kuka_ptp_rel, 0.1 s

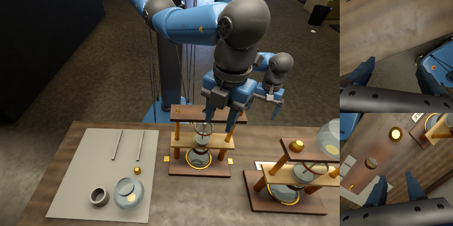R joints -19 72 38 -1 -107 66, 723 1 313, 5 1 -100, 74 67 4, 44. L joints 11 15 101 1 -111 124, 521 300 79, 9 0 -100, -71 -70 -6, 94. Torso joints 621. Base. Camera 983 -155 648, -67 9 -74, 15 99 -2

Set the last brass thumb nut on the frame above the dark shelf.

R: PTP_REL {A1 1.71, A2 -3.48, A3 5.83, A4 0.07, A5 -1.38, A6 -4.04}
